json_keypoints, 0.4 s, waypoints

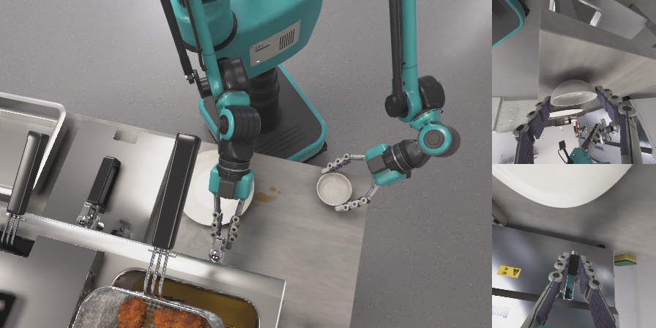R 555 -418 108, 56 -54 -62, 69 72 0, 16. L 579 -127 33, -20 -72 -67, 96 -26 0, 83. Camera 703 -396 911, -31 12 -94, 51 86 -6
{"right": {"points": [487.7, -353.3, 182.5, 542.8, -431.4, 107.7, 568.1, -405.1, 107.8]}, "left": {"points": [603.0, -41.5, 113.6, 629.1, -140.9, 33.0, 529.6, -113.8, 33.4]}}

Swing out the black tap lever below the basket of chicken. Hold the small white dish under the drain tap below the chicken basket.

{"right": {"points": [472.4, -339.9, 204.7, 522.5, -409.8, 119.5, 544.5, -387.0, 119.6]}, "left": {"points": [605.3, -78.9, 145.9, 625.8, -177.0, 65.0, 535.9, -151.7, 65.5]}}
